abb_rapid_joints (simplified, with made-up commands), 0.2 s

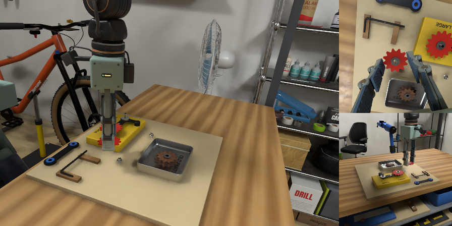R joints -2 31 -2 90 1 59 -27, 564 5 90, 1 -1 -100, -46 89 -1, 51. Torso joints 324. Base. Camera 825 -412 372, -26 88 -41, 94 33 10
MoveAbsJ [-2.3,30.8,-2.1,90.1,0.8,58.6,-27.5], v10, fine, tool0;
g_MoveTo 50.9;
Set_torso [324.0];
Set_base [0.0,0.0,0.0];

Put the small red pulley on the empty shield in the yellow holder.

MoveAbsJ [-6.9,28.5,-1.0,92.5,0.7,58.8,-22.4], v300, fine, tool0;
g_MoveTo 36.8;
Set_base [-0.1,0.0,0.0];
